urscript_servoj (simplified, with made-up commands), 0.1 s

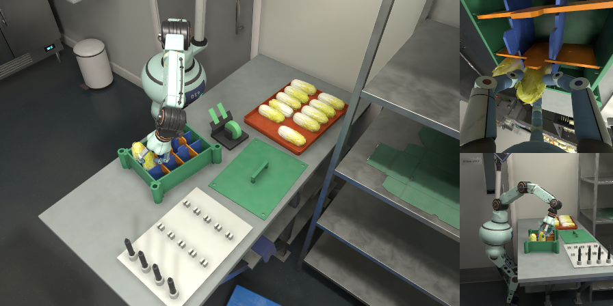R joints 47 51 59 -20 76 1, 326 -522 123, -42 -17 -89, 70 -69 -20, 42, tips 0 -32 147, 17 10 143, -30 19 147. Torso joints 281. Base. Camera 1125 -1050 1152, -42 53 -74, 78 63 1
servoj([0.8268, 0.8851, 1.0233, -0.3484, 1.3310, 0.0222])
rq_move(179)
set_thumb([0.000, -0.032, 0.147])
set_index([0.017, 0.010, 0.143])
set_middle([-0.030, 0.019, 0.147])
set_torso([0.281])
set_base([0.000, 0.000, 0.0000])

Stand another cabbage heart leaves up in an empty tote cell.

servoj([0.8255, 0.8956, 1.0355, -0.3498, 1.3068, 0.0317])
rq_move(206)
set_thumb([0.000, -0.022, 0.144])
set_index([0.016, 0.011, 0.142])
set_middle([-0.019, 0.006, 0.143])
